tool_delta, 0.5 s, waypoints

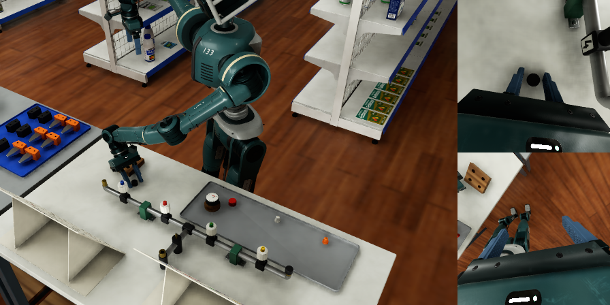R -381 901 1747, 0 100 0, -44 0 90, 110. L -355 1271 1319, 39 82 -41, -74 1 -67, 39. Base. Camera 2127, 1 65 76, 100 -1 0

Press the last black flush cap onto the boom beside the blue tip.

R500500500 L504500490500476500498 B500500500
